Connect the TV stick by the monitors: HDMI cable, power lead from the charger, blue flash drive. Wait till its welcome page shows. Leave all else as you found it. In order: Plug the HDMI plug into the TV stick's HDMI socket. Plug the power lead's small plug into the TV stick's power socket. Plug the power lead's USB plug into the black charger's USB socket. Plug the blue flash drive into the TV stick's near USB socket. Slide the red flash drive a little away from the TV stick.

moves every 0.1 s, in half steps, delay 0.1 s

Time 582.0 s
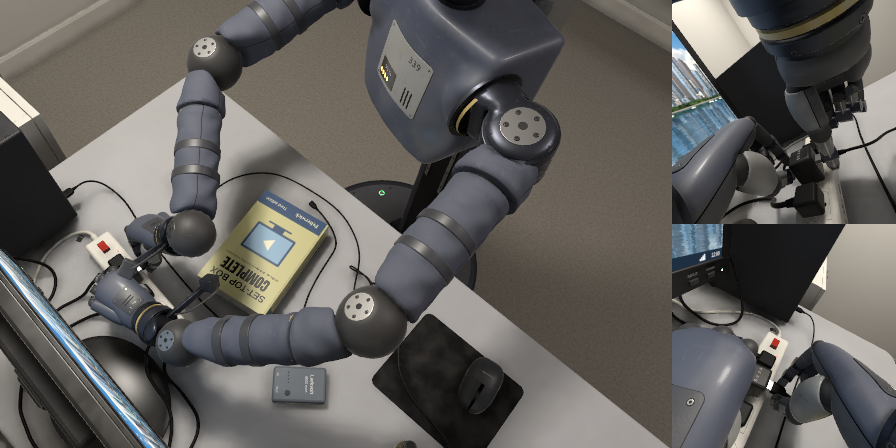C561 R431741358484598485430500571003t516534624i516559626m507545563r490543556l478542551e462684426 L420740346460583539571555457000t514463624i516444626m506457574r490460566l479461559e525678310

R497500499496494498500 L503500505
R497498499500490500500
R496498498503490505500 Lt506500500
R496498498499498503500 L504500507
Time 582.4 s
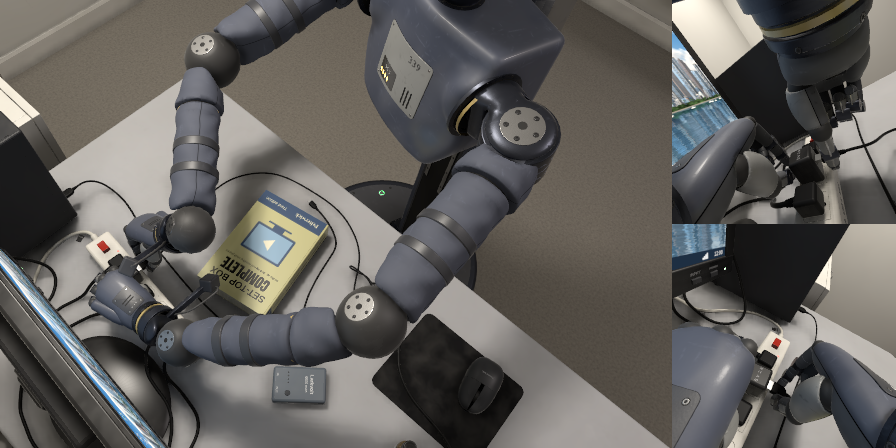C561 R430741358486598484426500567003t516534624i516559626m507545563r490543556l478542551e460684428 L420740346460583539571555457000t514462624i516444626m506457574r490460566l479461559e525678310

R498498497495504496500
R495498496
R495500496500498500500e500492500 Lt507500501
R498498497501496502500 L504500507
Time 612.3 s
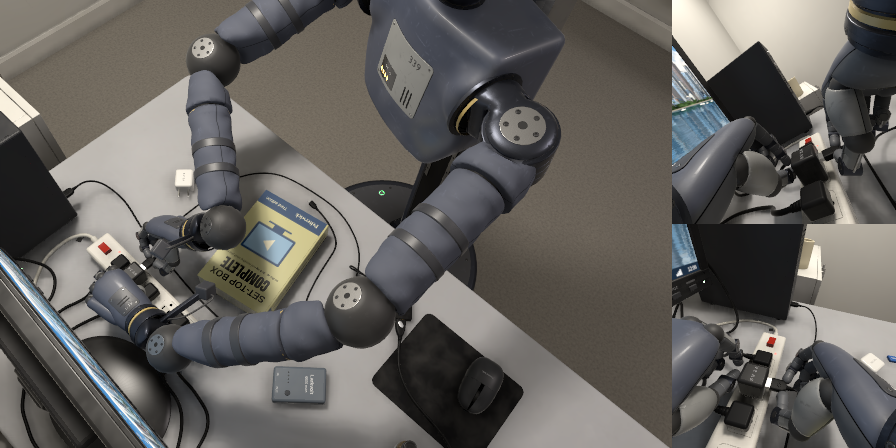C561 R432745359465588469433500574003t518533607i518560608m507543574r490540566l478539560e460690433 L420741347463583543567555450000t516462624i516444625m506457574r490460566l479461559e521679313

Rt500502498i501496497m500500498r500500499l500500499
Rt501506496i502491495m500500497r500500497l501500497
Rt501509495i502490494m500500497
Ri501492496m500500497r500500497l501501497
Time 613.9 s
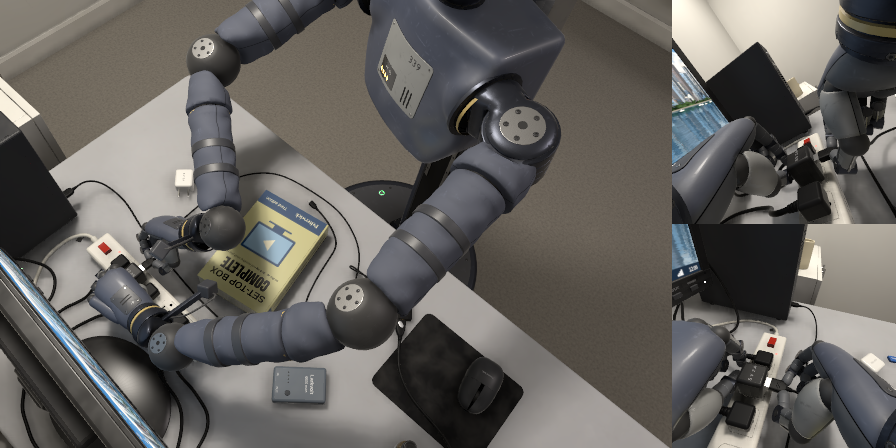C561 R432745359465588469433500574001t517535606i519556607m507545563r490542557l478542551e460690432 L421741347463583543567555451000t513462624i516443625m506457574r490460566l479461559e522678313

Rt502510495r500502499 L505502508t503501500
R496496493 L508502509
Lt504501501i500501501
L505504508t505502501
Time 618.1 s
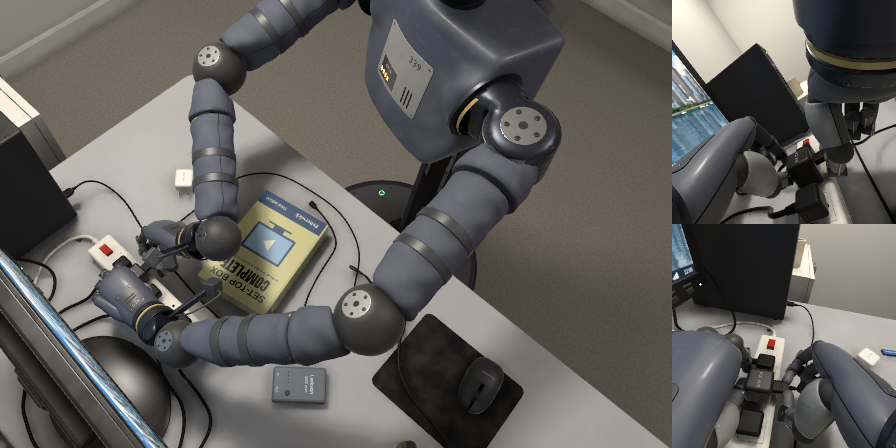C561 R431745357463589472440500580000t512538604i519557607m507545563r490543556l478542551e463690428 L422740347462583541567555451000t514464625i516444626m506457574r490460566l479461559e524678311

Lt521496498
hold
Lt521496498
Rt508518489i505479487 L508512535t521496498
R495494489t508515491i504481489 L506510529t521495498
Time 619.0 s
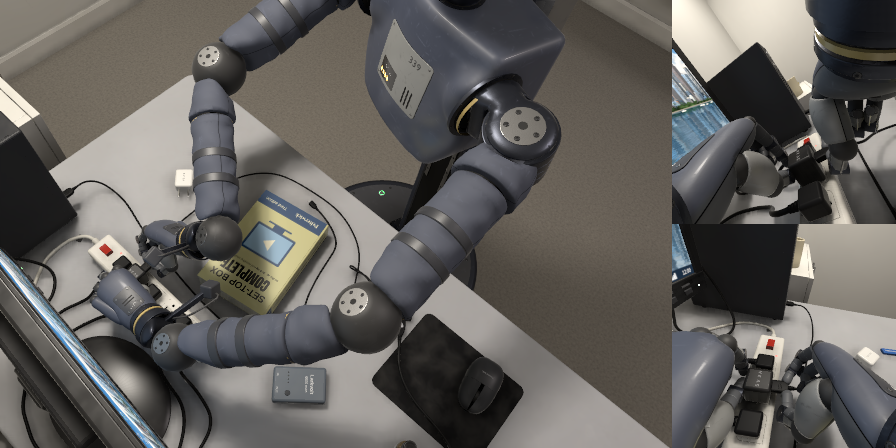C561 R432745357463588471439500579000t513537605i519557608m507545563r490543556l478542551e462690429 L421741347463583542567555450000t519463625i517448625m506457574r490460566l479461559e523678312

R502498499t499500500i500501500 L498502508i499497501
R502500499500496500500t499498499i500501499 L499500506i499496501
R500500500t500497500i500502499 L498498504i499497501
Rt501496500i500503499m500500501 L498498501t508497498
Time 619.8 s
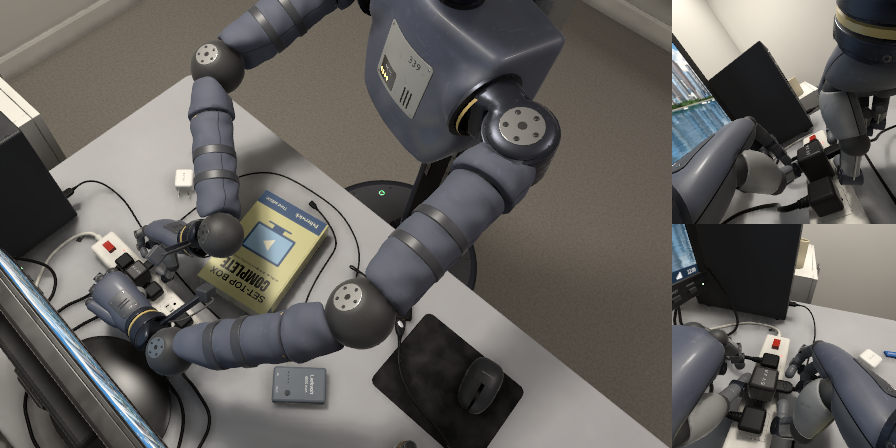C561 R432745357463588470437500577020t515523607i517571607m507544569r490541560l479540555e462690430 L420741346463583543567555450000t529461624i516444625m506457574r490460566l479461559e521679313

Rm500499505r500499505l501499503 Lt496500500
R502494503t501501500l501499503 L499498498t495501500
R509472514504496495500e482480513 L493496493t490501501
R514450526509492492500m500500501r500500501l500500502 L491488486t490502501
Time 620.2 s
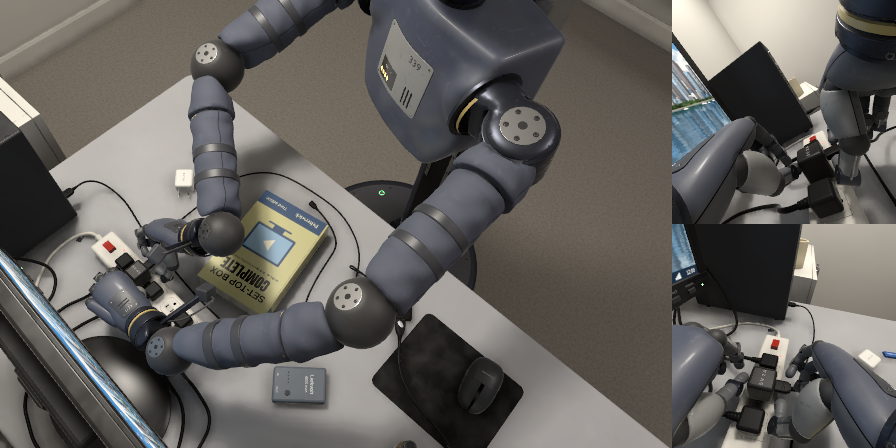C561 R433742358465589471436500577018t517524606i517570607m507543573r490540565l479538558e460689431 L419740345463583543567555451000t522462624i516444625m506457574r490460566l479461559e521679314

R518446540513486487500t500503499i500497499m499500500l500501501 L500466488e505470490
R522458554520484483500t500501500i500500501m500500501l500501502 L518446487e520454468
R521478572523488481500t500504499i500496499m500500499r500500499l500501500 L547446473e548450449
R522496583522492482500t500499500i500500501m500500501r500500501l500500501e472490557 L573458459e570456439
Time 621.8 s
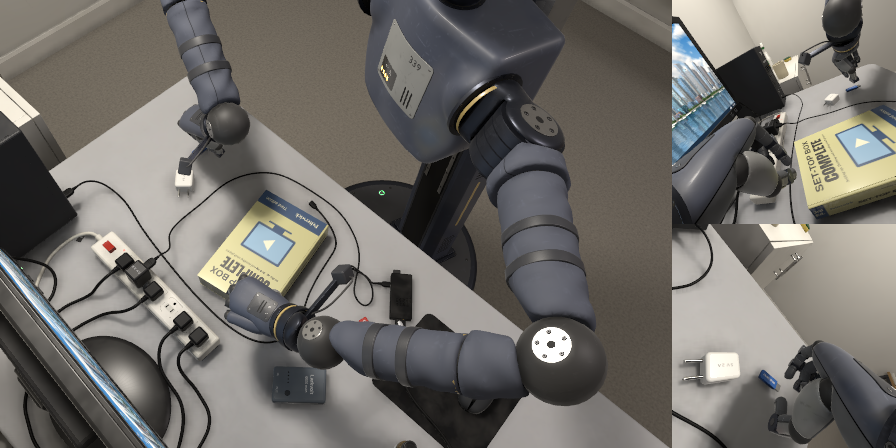C561 R451743428511597522421495561015t517526606i517568608m506543575r490540566l479539559e444661469 L484727338485593534587529460000t515463625i516444625m506457574r490460566l479461559e575647290

R504508521507500496500 L558504513500496486500e549506500
R502506515 L561504514501496483500e557516500
L565504513501494483500e563522503
L565502513499494484500e567524505
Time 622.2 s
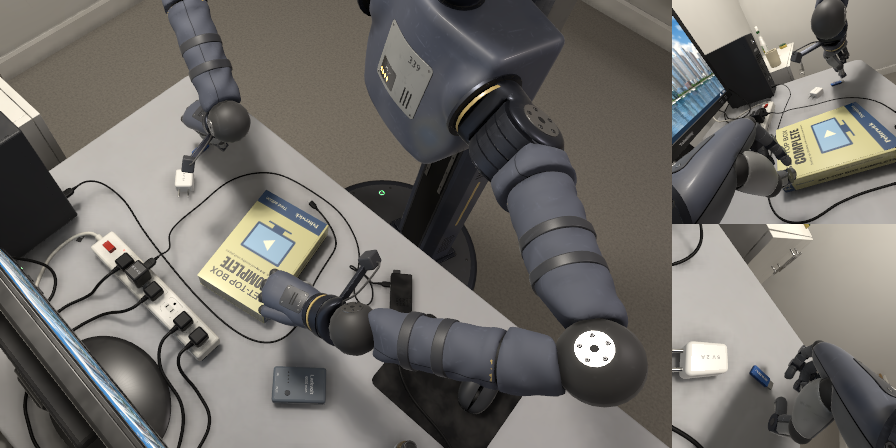C561 R452744431513596525421495561015t517526606i517568608m506543575r490540566l479539559e444662471 L498728341494594534591519464000t515463625i516444625m506457574r490460566l479461559e587650290

L566504515498494482500e571530508
L566504515498494482500e570540513
L555504513500496486500e562536513
L542502507501496490500e545526515
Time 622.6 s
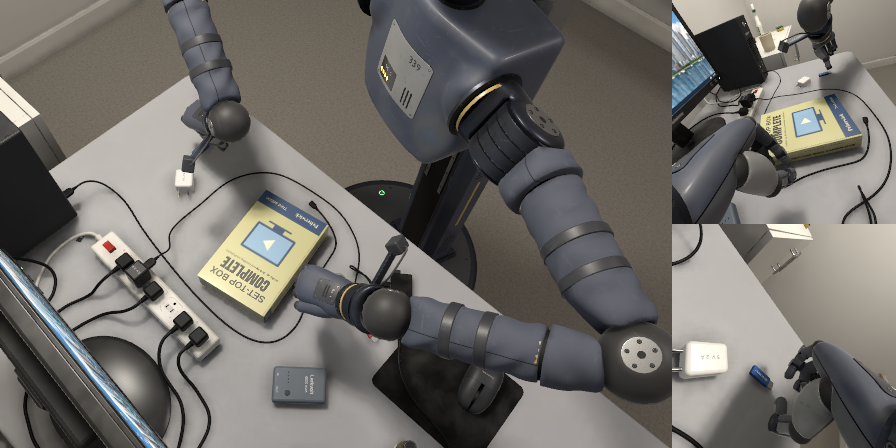C561 R452744431513596525421495561015t517526606i517568608m506543575r490540566l479539559e444662470 L512729344504594534594508468000t515463625i516444625m506457574r490460566l479461559e602658293

L524502504500498493500
hold
hold
hold
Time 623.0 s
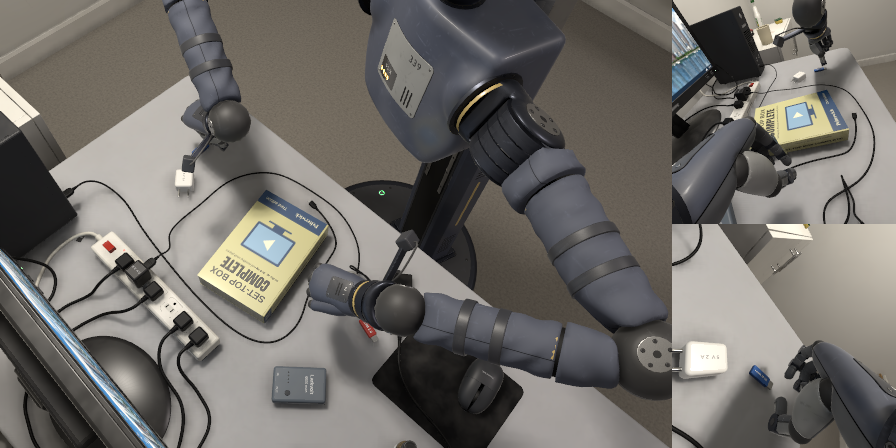C561 R452744431513596525421495561015t517526606i517568608m506543575r490540566l479539559e444662470 L516729345506594534595505469000t515463625i516444625m506457574r490460566l479461559e605659294

hold
Lt499505501i499492502
Lt499520503i498478503
Lt500533502i498462501
Lt501537499i499462497
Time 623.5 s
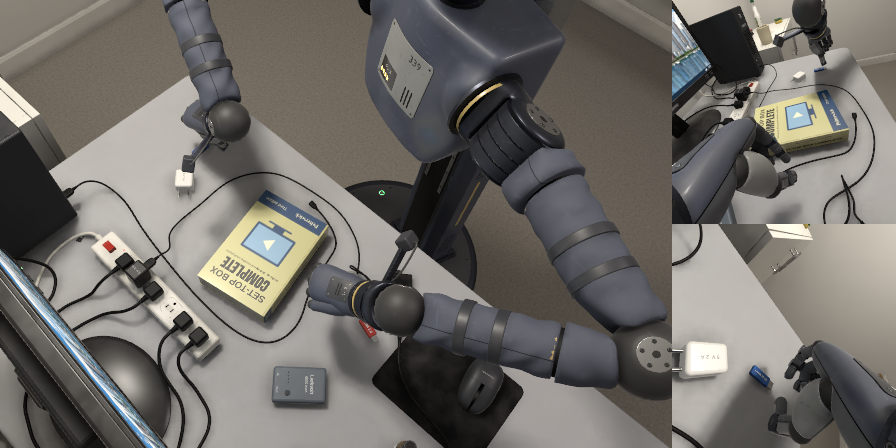C561 R452744431513596525421495561015t517526606i517568608m506543575r490540566l479539559e444662470 L516729345506594534595505469017t514475627i515429628m506457574r490460566l479461559e605659293

Lt501531495i501473495
hold
hold
hold
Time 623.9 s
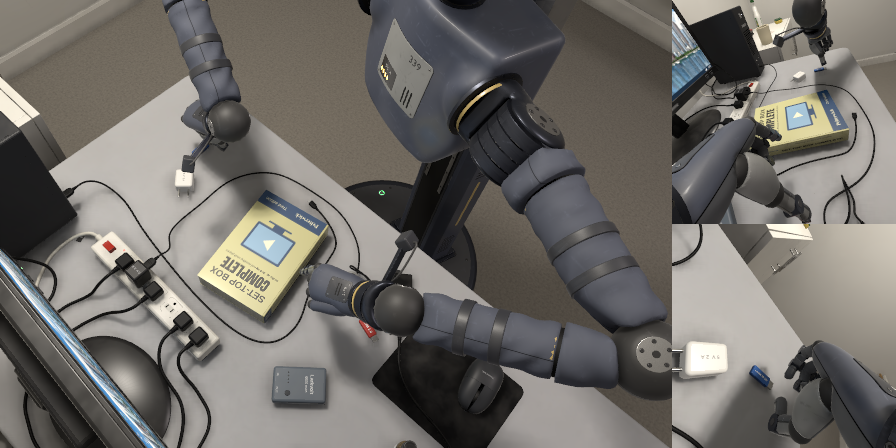C561 R452744431513596525421495561015t517526606i517568608m506543575r490540566l479539559e444662470 L516729345506594534595505469068t516510623i515398625m506457574r490460566l479461559e605659293

hold
hold
hold
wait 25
R486520500
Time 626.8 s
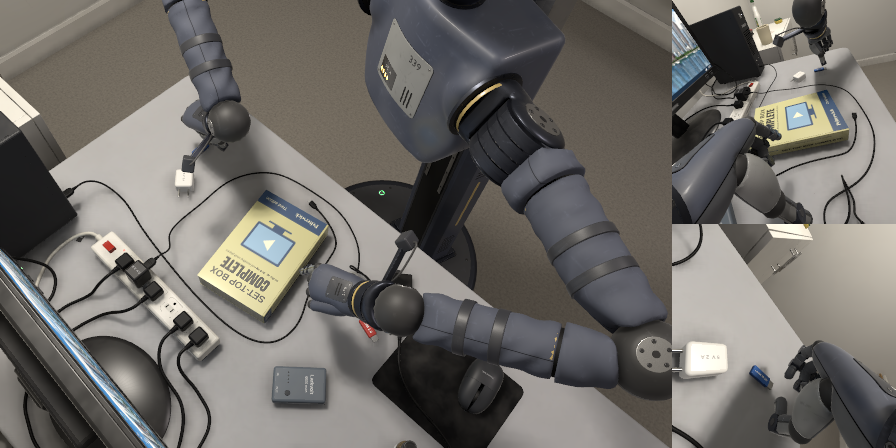C561 R452744431513596525421495561015t517526606i517568608m506543575r490540566l479539559e444662470 L516729345506594534595505469070t515512623i515397625m506457574r490460566l479461559e605659294

R472540501
R471548502
R476544503
R487536501
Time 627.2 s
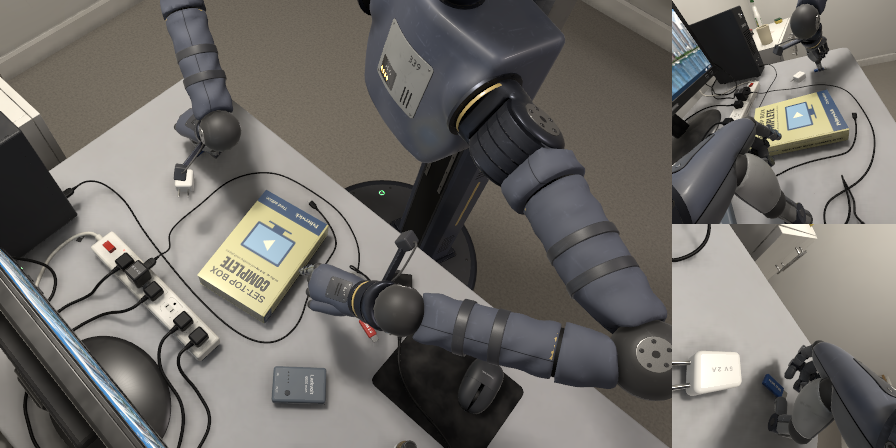C561 R446752431513596525421495561015t517526606i517568608m506543575r490540566l479539559e444665470 L515729345506594534595505469071t515512623i515397625m506457574r490460566l479461559e605659293

R496528500
R501516502
hold
Rt501499501
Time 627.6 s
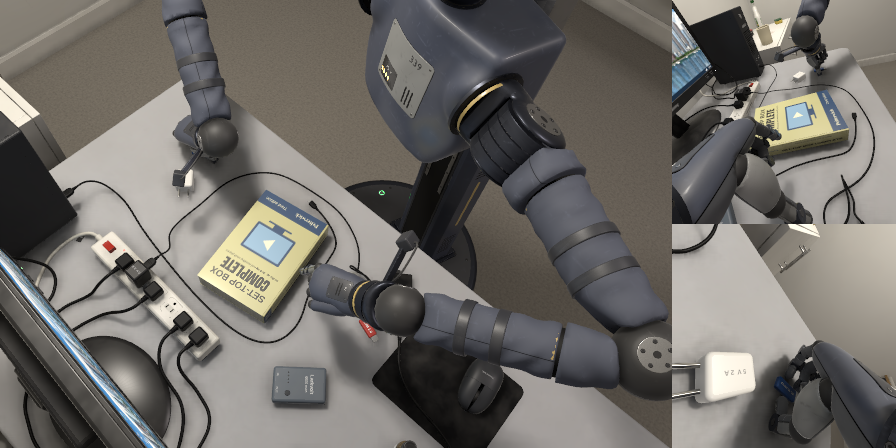C561 R445757431513596525421495561014t516527606i517568608m506543575r490540566l479539559e444669469 L516729345506594534595505469071t515512623i515397624m506457574r490460566l479461559e605659294

hold
hold
Rt501498502
hold
hold
hold
Rt502498502
hold
hold
hold
Ri499500500
Rt502498503
Rt502497503
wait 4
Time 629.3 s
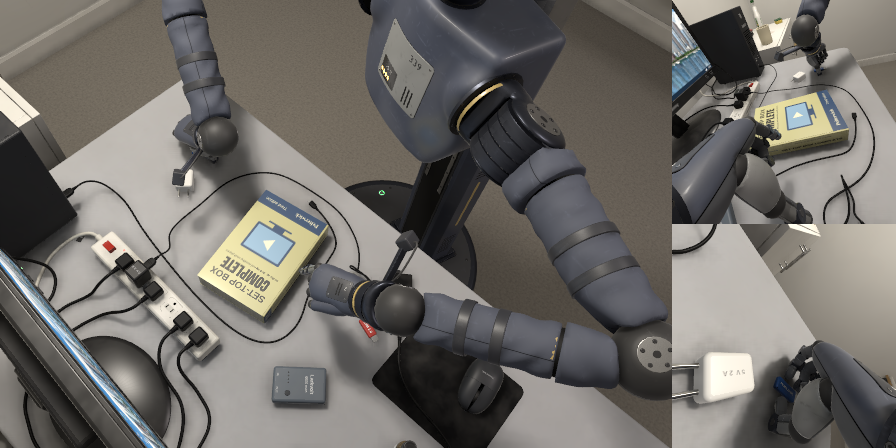C561 R445756431513596524421495561014t517526606i517568608m506543575r490540566l479539559e444668470 L516729345506594534595505469071t515512623i515396624m506457574r490460566l479461559e605659293

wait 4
R501504502t501502502i500496500
R501502502t501504501i501495500
Ri501495500
Rt500504500i500495500
Ri500495500
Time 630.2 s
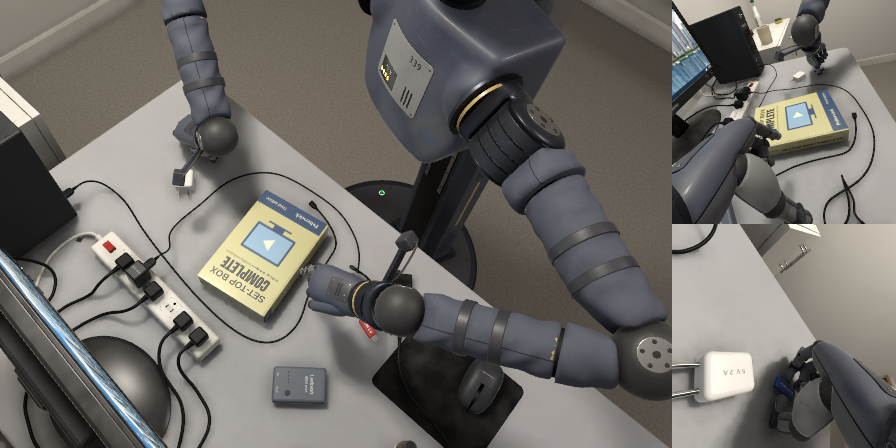C561 R445756431513596524421495561009t517529607i518563608m506543575r490540566l479539559e444668470 L516729345506594534595505469071t515512623i515396624m506457574r490460566l479461559e605659293

Ri500495500
R498502501t500498500i500499500
Rt501503498i501496498m500500499r500500498
Rt501508496i501493495m500500497r500500497l500500498
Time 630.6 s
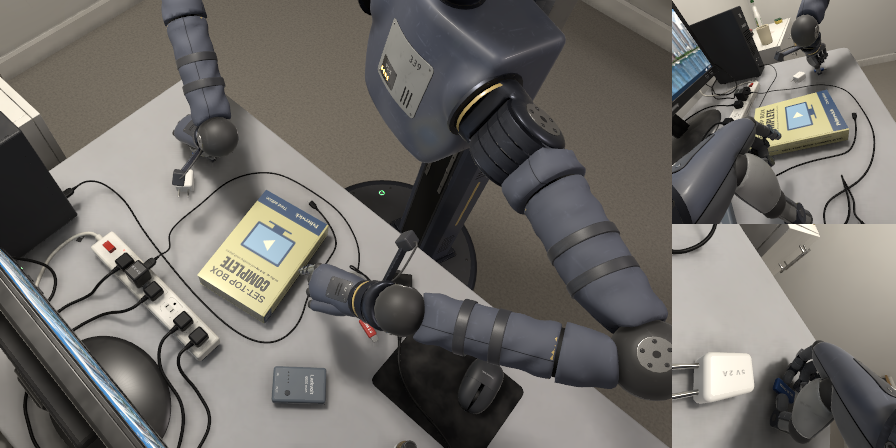C561 R445756431513596525421495561006t517530606i518559608m506543574r490540566l479539559e444668470 L516729345506594534595505469071t515512623i515396624m506457574r490460566l479461559e605659294

Rt502511495i502490494r500500497
Rm500500497r500500497l501500497
Rt501511495i502488494m500500497r500500497
R501496502500498500500m500500497r500500497l501501497
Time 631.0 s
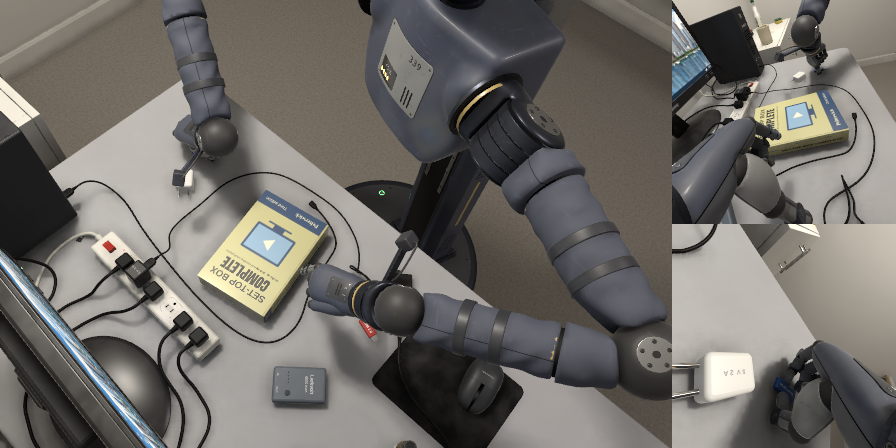C561 R445756431513596525421495561005t518532606i518560608m506543570r490540562l479539556e444669470 L516729345506594534595505469071t515512623i515396624m506457574r490460566l479461559e605659293

R501476502500496500500m500500497r500500497
R502452499498492501500t501509496i502489495m500500497r500500497l500500498e497466511
R507444496498482501500t500505497i501492496m500500497r500501497l500500498e497458511
R510450496498472501500t500504498i501494497m500500497e500458514
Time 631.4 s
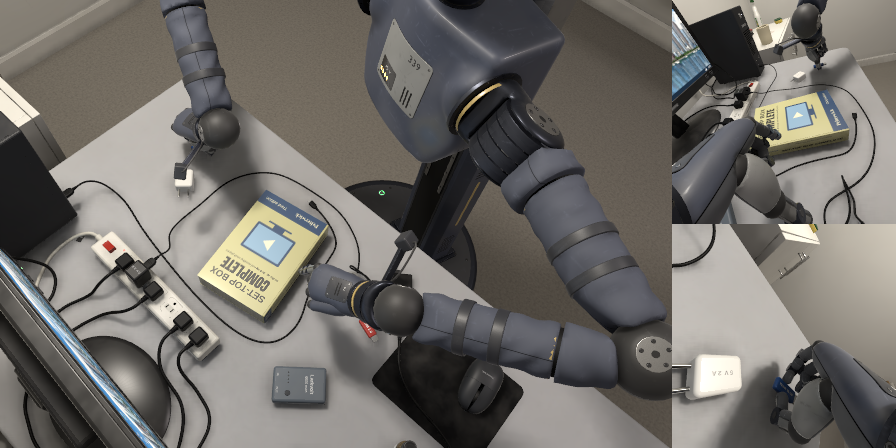C561 R446748431510596525416495555005t518532607i518560608m507543566r491540559l479539553e444662472 L516729345507594534595505469071t515512623i515396624m506457574r490460566l479461559e605659294

R510458496496468500500m500500497l500501498
R510460494496468500500m500501498r499501498
R510462494497470502500l500501499
R508462495497472502500
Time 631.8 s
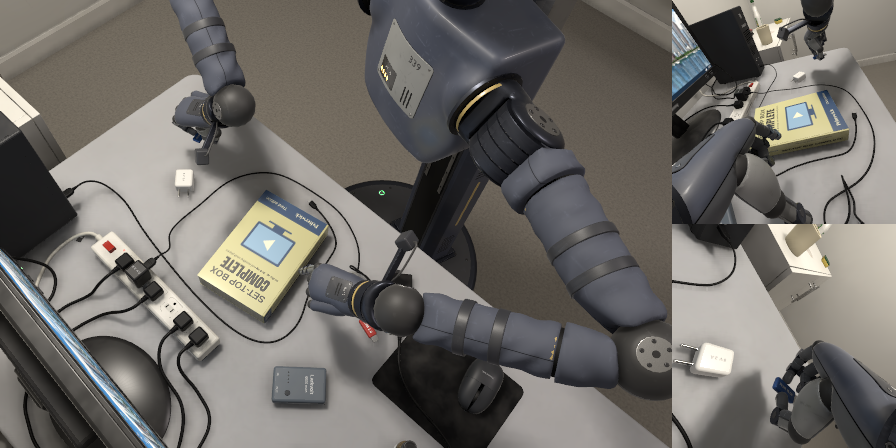C561 R448739430504597524406495533005t518532607i518560608m507544563r490541556l479540551e444655475 L515729345506594534595505469071t515512623i515396624m506457574r490460566l479461559e605659294

R508466497497474502500m500501499r500502499l500501500
R508472497497476502500
R505478497497482499500
R503484498499488498500
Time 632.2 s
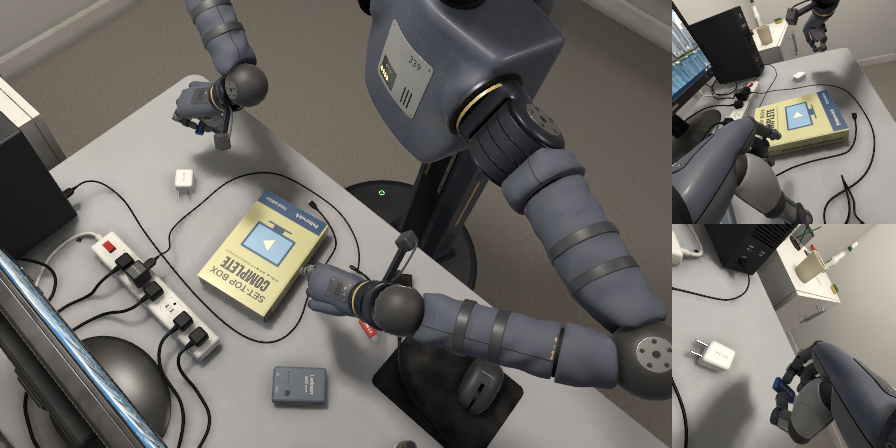C561 R449733429499598522401495516006t518532607i518560608m506545563r490543556l478541551e445651480 L516729345506594534595505469071t515512623i515396624m506457574r490460566l479461559e605659294

R502490499500494500500
hold
hold
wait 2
B498500505
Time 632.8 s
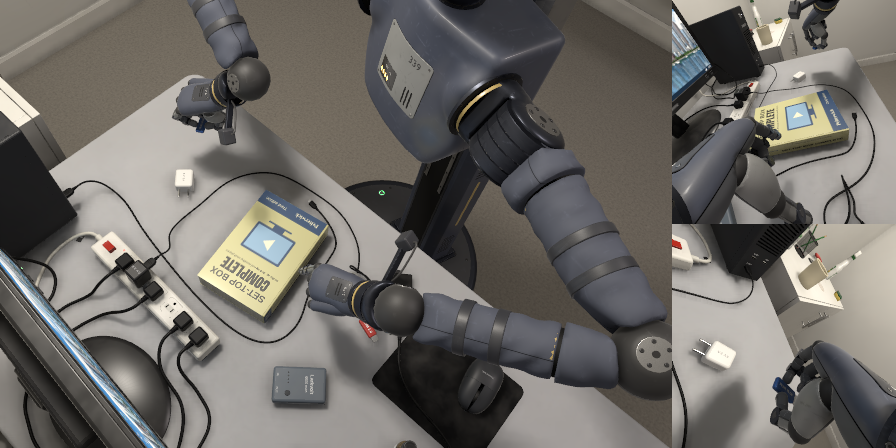C561 R449731429498598522401495514006t518532607i518560608m506545563r490543556l478541551e445650480 L516729345506594534595505469071t515512623i515396624m506457574r490460566l479461559e605659294

B493500518
R502500499498498501500 B486500535
B480499549
L507498500 B476499560
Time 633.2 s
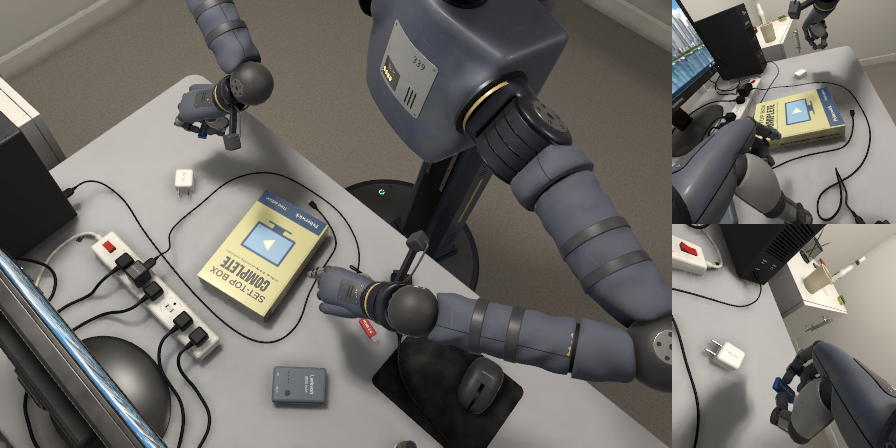C561 R453732422497598521400495506006t518532607i518560608m506545563r490543556l478541551e446650472 L525729343504594534597504475071t515512623i515396624m506457574r490460566l479461559e622659300

R503498498 B474498566
B473498569
L500500500 B473498567
B475498561
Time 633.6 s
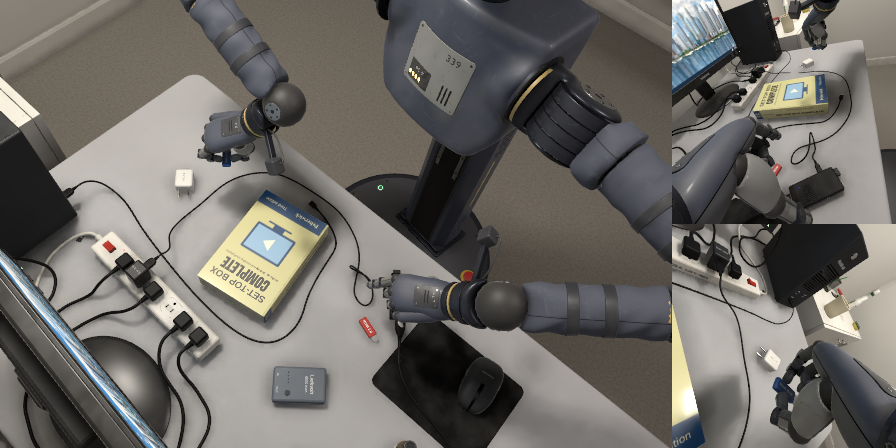C561 R465732407493598520401495488006t518532607i518560608m506545563r490543556l478541551e448650456 L550729342498594534600505493071t515512623i515396624m506457574r490460566l479461559e650659315

R499500503 B478499552
B483499540
L496500500 B489500526
R496502500
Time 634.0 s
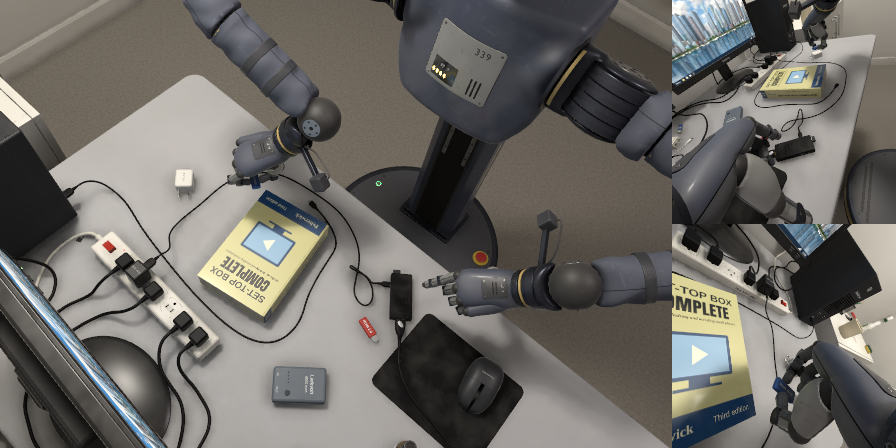C561 R479731396489598518404495471006t518532607i518560608m506545563r490543556l478541551e454650440 L575729346492594533599505511071t515512623i515396624m506457574r490460566l479461559e678660338

R496502500 L494502499
hold
hold
hold
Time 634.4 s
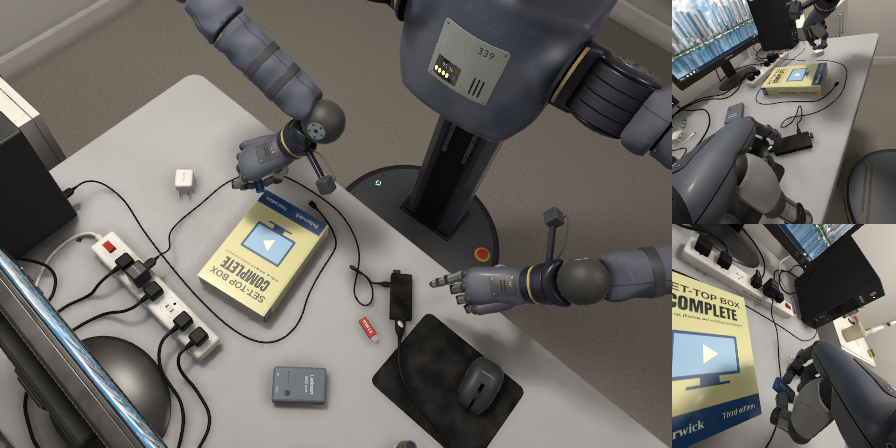C561 R479732395489598518405495470006t518532607i518560608m506545563r490543556l478541551e454650440 L574729346492594533599505511071t515512623i515396624m506457574r490460566l479461559e678659337

hold
hold
hold
hold
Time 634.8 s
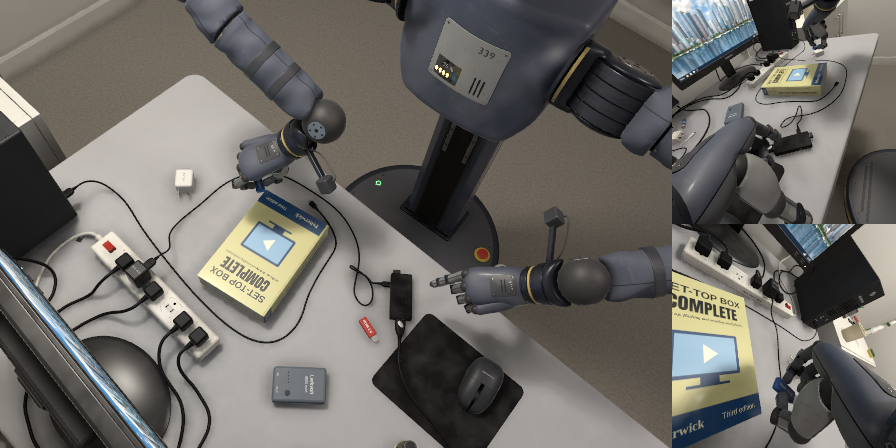C561 R480732395489598518405495470006t518532607i518560608m506545563r490543556l478541551e454650440 L575729346492594533599505511071t515512623i515396624m506457574r490460566l479461559e678659337

hold
hold
hold
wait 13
Rt499504497i502493496
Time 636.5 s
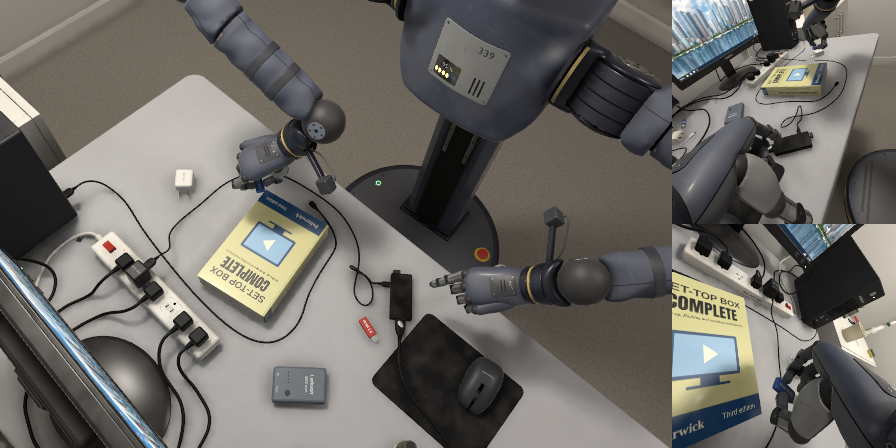C561 R480732395489598518405495470006t518532607i518560608m506545563r490543556l478541551e454650440 L575729346492594533599505511071t515512623i515396624m506457574r490460566l479461559e678659337

hold
hold
hold
hold
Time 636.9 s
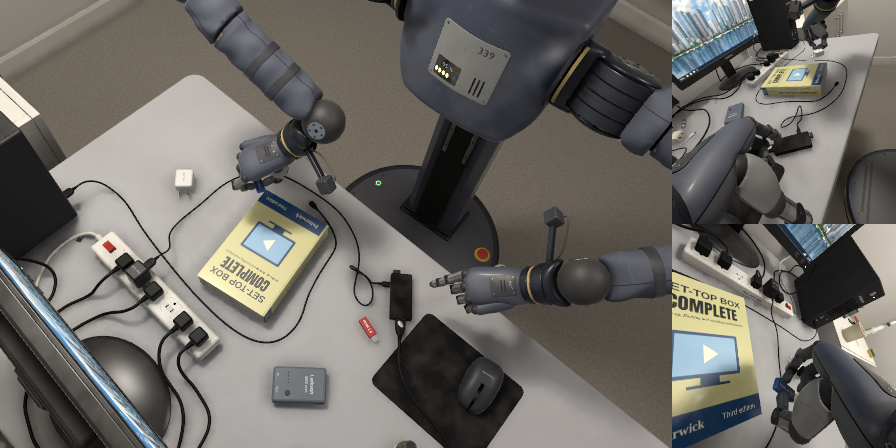C561 R480732395489598518405495470005t517532606i519560608m506545563r490543556l478541551e454650440 L575729346492594533599505511071t515512623i515396624m506457574r490460566l479461559e678659337

hold
hold
hold
hold
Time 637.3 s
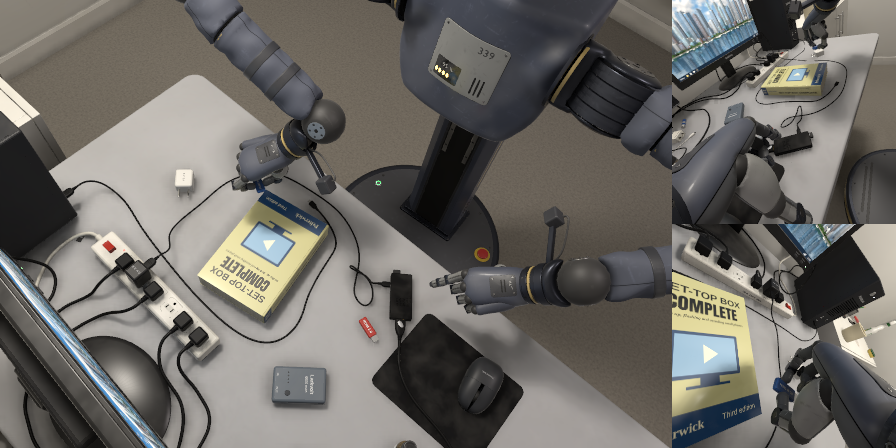C561 R480732395489598518405495470005t517532606i519560608m506545563r490543556l478541551e454650440 L575729346492594533599505511071t515512623i515396624m506457574r490460566l479461559e678659337

hold
hold
hold
hold
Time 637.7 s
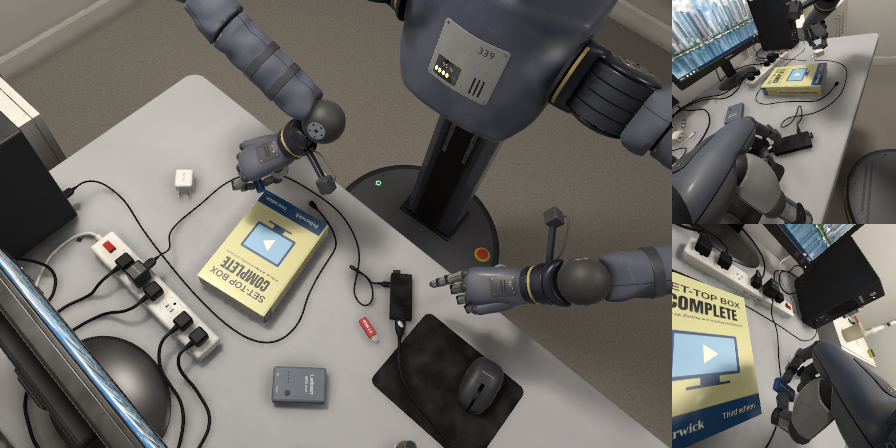C561 R480732395489598518405495470005t517532606i519560608m506545563r490543556l478541551e454650440 L575729346492594533599505511071t515512623i515396624m506457574r490460566l479461559e678659337

hold
hold
hold
hold
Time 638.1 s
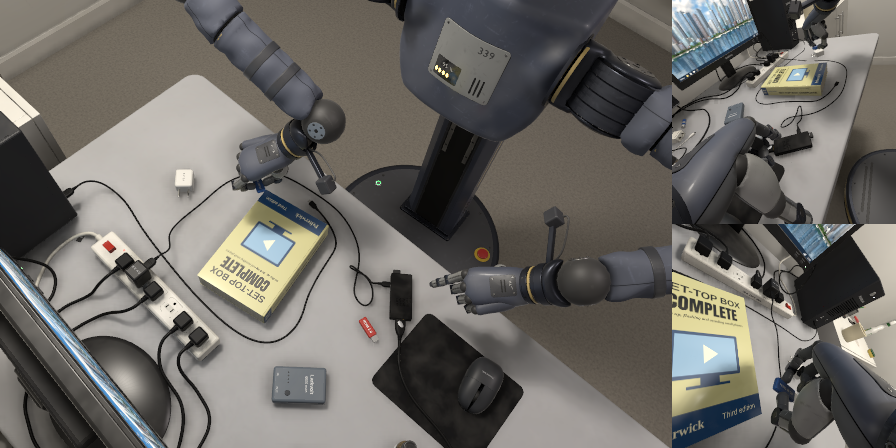C561 R480732395489598518405495470005t517532606i519560608m506545563r490543556l478541551e454650440 L575729346492594533599505511071t515512623i515396624m506457574r490460566l479461559e678659337

hold
hold
Rt500503498i500493496
hold
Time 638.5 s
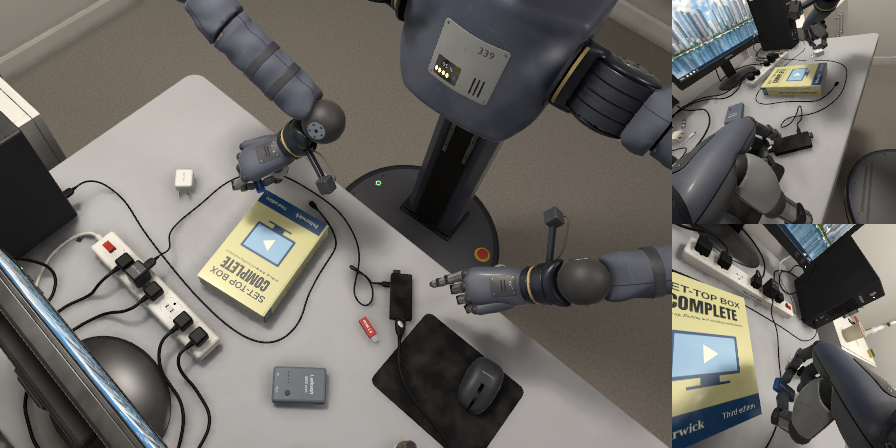C561 R480732395489598518405495470005t517532606i519560608m506545563r490543556l478541551e454650440 L575729346492594533599505511071t515512623i515396624m506457574r490460566l479461559e678659337

L498498501501500502500
L494494501500502504500
L489492502501502506500
L487490501501504509500
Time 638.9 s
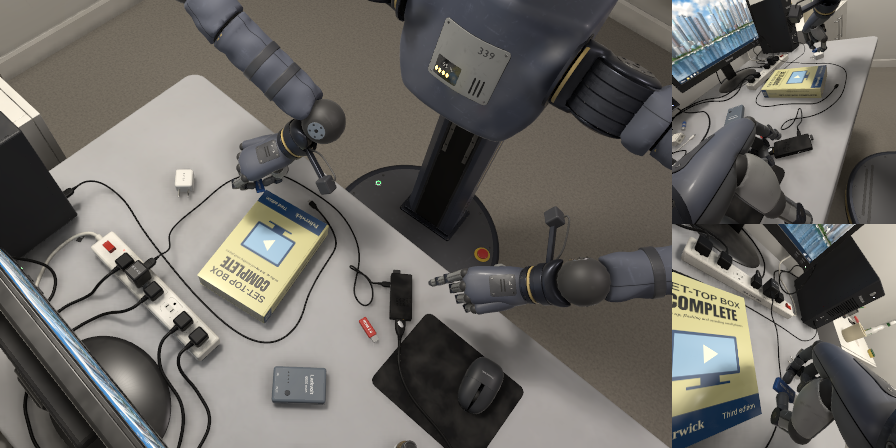C561 R480732395489598518405495470005t517532607i518560608m506545563r490543556l478541551e454650440 L574728347490594534599507510071t515512623i515396624m506457574r490460566l479461559e678659337

L483486499500504512500
L477482498501504513500
L475478497501502516500
L472476494500502519500
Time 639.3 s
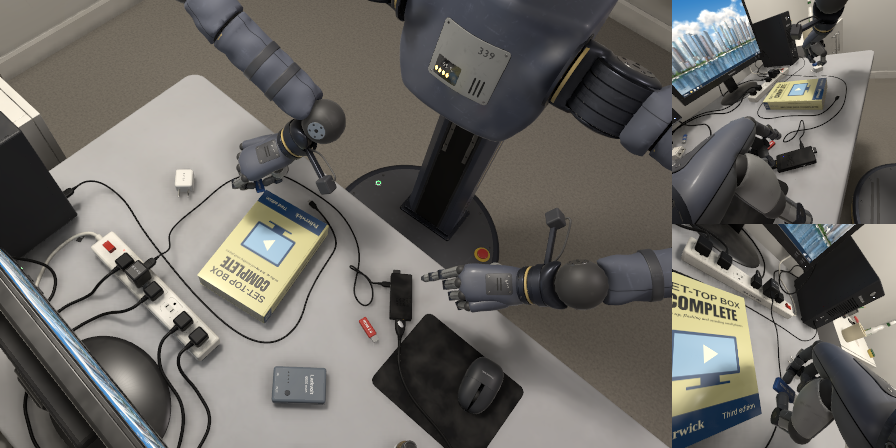C561 R480732395489598518405495470005t517532607i518560608m506545563r490543556l478541551e454650440 L568724346481592535598517508071t515512623i515396624m506457574r490460566l479461559e676658335

L469474491499502522500
L465472486498498523500
L462470481496496524500
L461470475494494525500
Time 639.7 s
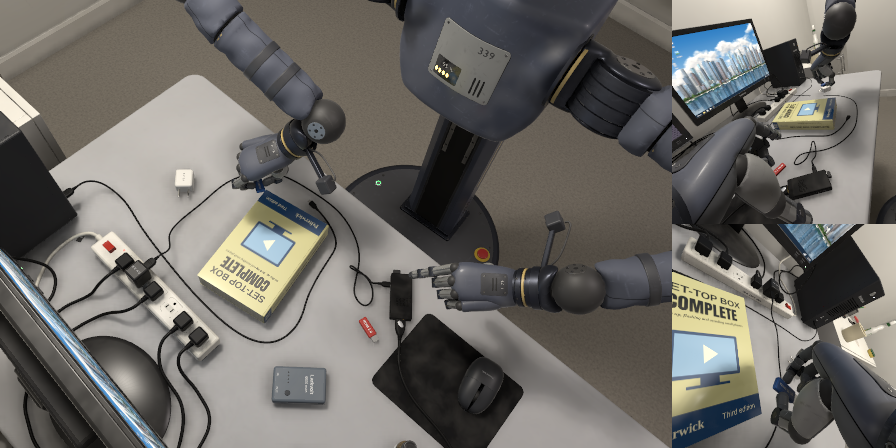C561 R480732395489598518405495470005t517532607i518560608m506545563r490543556l478541551e454650440 L562719344468589534595531508071t515512623i515396624m506457574r490460566l479461559e674658334

L461472468493490523500
L462474462492486521500
L462476458490484518500e486502490
L465480451489482516500e484498489
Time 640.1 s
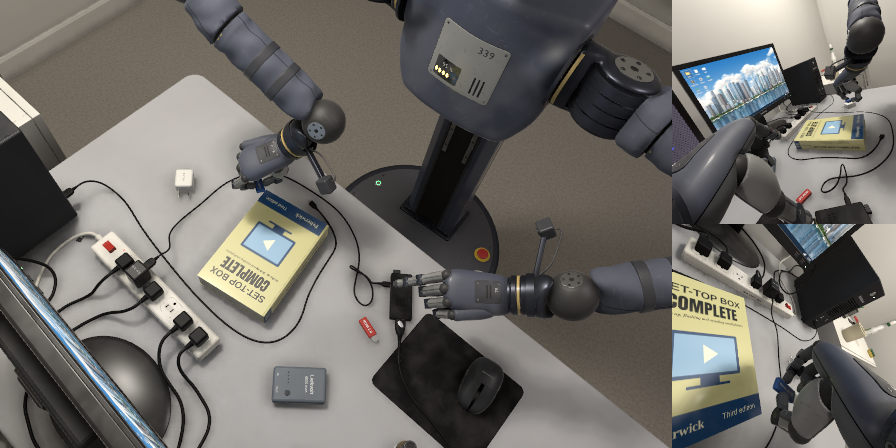C561 R480732395489598518405495470005t517532607i518560608m506545563r490543556l478541551e454650440 L551712335450583524586549514071t515512623i515396624m506457574r490460566l479461559e671659331

L467486447489480512500
L473496446489478505500
L478502446488478500500
L483510447491478496500e482506486
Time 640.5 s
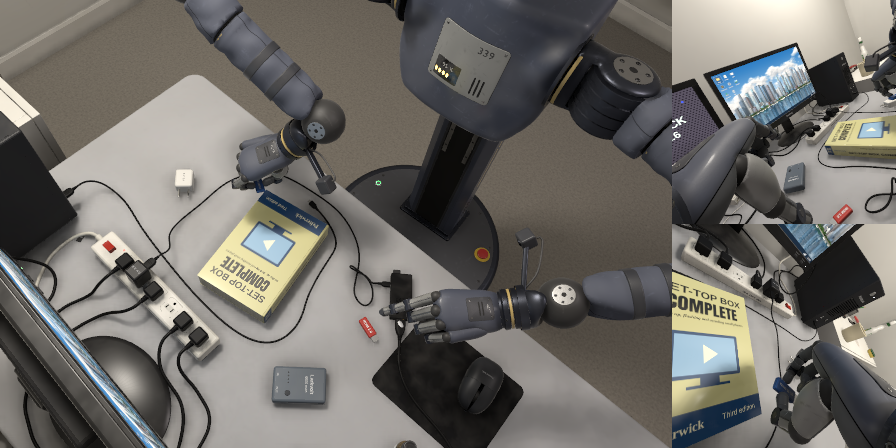C561 R480732395489598518405495470005t517532607i518560608m506545563r490543556l478541551e454650440 L545711322443582508581554522071t515512623i515396624m506457574r490460566l479461559e667659328

Re500502500 L488520451492478491500e487520491
L495528458493482485500e486524492
L500534467494486480500e486520492
L504538476497490476500e485516491
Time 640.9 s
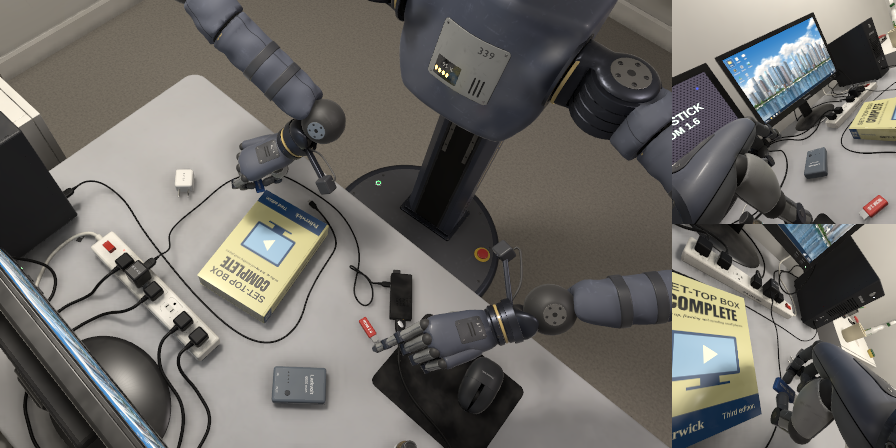C561 R480732395489598518405495470005t517532607i518560608m506545563r490543556l478541551e454650440 L543716313450586498582549530071t515512623i515396624m506457574r490460566l479461559e664662327

L507542489501496476500e483516492
L510544496505500473500e486516492
L511542507507504474500e487520494
L513540518510510475500e488524496
